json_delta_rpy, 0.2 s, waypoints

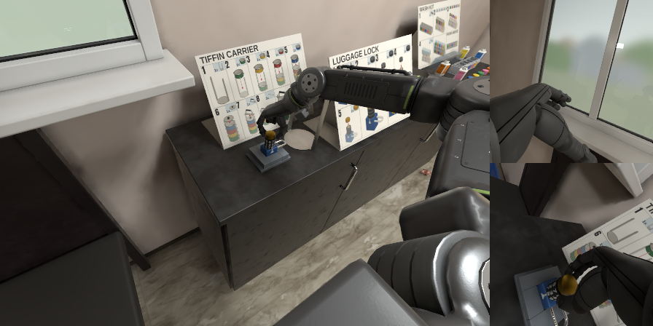R 526 -389 102, -2 -1 -100, 84 54 -2, 31, tips 13 17 104, 20 60 105, 5 61 105, -8 34 55, -18 33 50. L 339 358 528, 80 -39 -46, -57 -75 -34, 81, tips 13 10 103, 18 -89 104, 3 -89 105, -11 -90 102, -24 -88 86. Base. Head -32 46. Camera 119 -43 525, 59 -37 -72, -53 -85 0

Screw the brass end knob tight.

{"right": {"position": {"x": 2.0, "y": 1.5, "z": 1.6}, "rotation": {"roll": 0.4, "pitch": -1.2, "yaw": 8.2}, "grip": 0.31, "thumb": {"thumb_x": 0.1, "thumb_y": 0.8, "thumb_z": 0.1}, "index": {"index_x": 0.1, "index_y": -0.5, "index_z": 0.2}, "middle": {"middle_x": 0.0, "middle_y": -6.6, "middle_z": 0.1}, "ring": {"ring_x": 0.0, "ring_y": 0.2, "ring_z": 0.1}, "little": {"little_x": 0.2, "little_y": 0.0, "little_z": 0.1}}, "left": {"position": {"x": -0.1, "y": 0.2, "z": -0.1}, "rotation": {"roll": 0.0, "pitch": -0.1, "yaw": 0.0}}, "base": {"forward": 0.0, "left": 0.3, "turn_left": 0.0}, "head": {"pan": 0.9, "tilt": -0.3}}
